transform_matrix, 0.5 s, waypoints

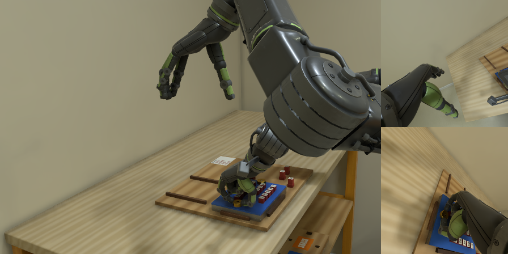R 440 44 38, -2 -14 -99, 96 -27 2, 10, tips 15 29 106, 18 63 109, 6 44 64, -10 42 57, -22 41 52. L 442 254 369, 0 0 -100, -100 0 0, 96, tips 15 12 123, 21 -106 124, 4 -106 125, -13 -107 122, -28 -104 102. Base. Camera 147 936 515, 40 -87 -27, -91 -41 -5
right matrix: 0.271 0.962 -0.021 0.440 0.952 -0.272 -0.143 0.044 -0.143 0.019 -0.990 0.038; gripper: 0.010; thumb: 0.015 0.029 0.106; index: 0.018 0.063 0.109; middle: 0.006 0.044 0.064; ring: -0.010 0.042 0.057; little: -0.022 0.041 0.052
left matrix: 0.000 -1.000 -0.002 0.442 -1.000 0.000 0.000 0.254 0.000 0.002 -1.000 0.369; gripper: 0.096; thumb: 0.015 0.012 0.123; index: 0.021 -0.106 0.124; middle: 0.004 -0.106 0.125; ring: -0.013 -0.107 0.122; little: -0.028 -0.104 0.102
base: 0.000 0.000 0.000

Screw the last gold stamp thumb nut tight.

right matrix: 0.842 0.539 -0.018 0.441 0.531 -0.835 -0.142 0.044 -0.091 0.110 -0.990 0.037; gripper: 0.000; thumb: 0.015 0.030 0.106; index: 0.019 0.062 0.108; middle: 0.006 0.044 0.063; ring: -0.010 0.042 0.056; little: -0.021 0.041 0.052
left matrix: 0.000 -1.000 -0.002 0.442 -1.000 0.000 0.000 0.255 0.000 0.002 -1.000 0.369
